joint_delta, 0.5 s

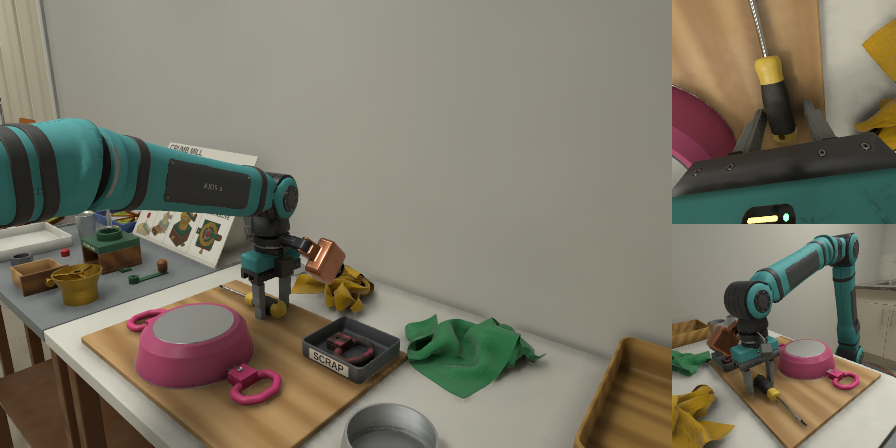R joints -27 13 93 0 74 104, 702 324 25, 0 1 -100, 98 22 0, 52. Camera 308 -393 440, 58 76 -29, 80 -60 2

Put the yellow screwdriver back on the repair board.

R499493459499549501504
